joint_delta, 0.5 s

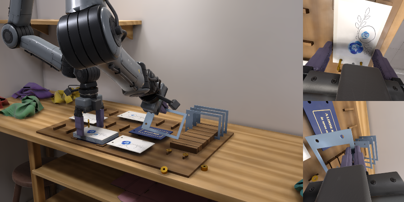R joints -17 39 -41 109 4 -18 -61, 350 -109 137, 65 49 -59, 55 24 80, 8. L joints -15 25 -55 105 -8 -76 3, 152 74 43, 0 0 -100, -89 -46 0, 94. Torso joints 699. Base. Camera -214 -990 452, 49 83 -27, 86 -51 0

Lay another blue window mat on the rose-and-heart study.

R526445456572391188568492 L426556557624482459492500 B500500500
